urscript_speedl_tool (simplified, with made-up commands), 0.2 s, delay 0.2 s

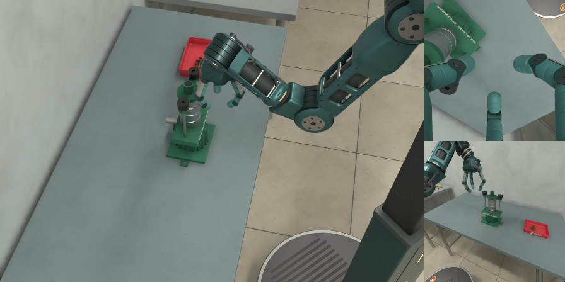R 16 1056 949, 0 100 0, 9 0 -100, 50, tips 0 -33 152, 29 17 152, -29 17 152. Base. Camera 1363, 0 79 61, 100 0 0

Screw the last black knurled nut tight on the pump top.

halt
